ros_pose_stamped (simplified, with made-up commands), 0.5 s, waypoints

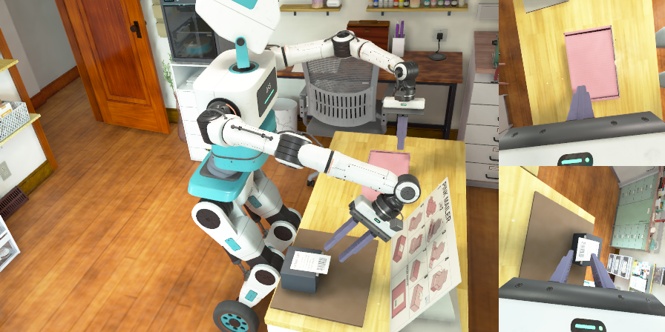R 459 -453 895, -64 -29 -71, -74 -3 68, 42. L 582 82 906, 2 -24 -97, -100 -1 -2, 0. Base. Camera 641 -1372 1846, -33 75 -57, 94 33 -11
right_pose: {position: {x: 0.4590, y: -0.4527, z: 0.8948}, orientation: {x: 0.701, y: -0.604, z: -0.161, w: 0.344}}
right_gripper: {position: 0.0424}
left_pose: {position: {x: 0.5820, y: 0.0824, z: 0.9057}, orientation: {x: 0.703, y: -0.700, z: 0.092, w: 0.081}}
left_gripper: {position: 0.0000}
base: {forward: 0.0000, left: 0.0000, turn_left: 0.000}

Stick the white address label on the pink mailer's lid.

right_pose: {position: {x: 0.4280, y: -0.4670, z: 0.8624}, orientation: {x: 0.699, y: -0.604, z: -0.164, w: 0.346}}
left_pose: {position: {x: 0.5821, y: 0.0822, z: 0.9052}, orientation: {x: 0.703, y: -0.700, z: 0.092, w: 0.081}}
base: {forward: -0.0001, left: 0.0000, turn_left: 0.000}
